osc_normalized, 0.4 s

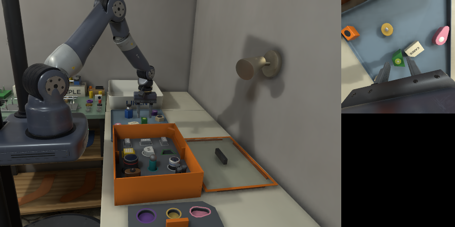R 431 299 63, 0 -1 -100, -100 4 0, 47. Base. Camera 269 -869 533, 23 90 -36, 97 -22 7

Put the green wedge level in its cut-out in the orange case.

[0.003, -0.005, -0.088, 0.000, 0.000, 0.000, 0.14, 0.000, 0.000, 0.000]
